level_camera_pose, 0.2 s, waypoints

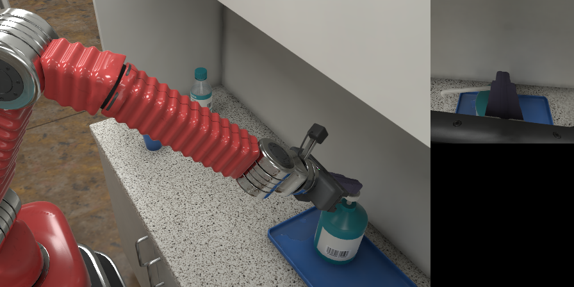R 285 638 586, 75 55 37, 44 0 -90, 0. Camera 857, 0 66 75, 100 0 0
R571659397575555537544500410000

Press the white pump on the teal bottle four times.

R571656397574556537544500410000
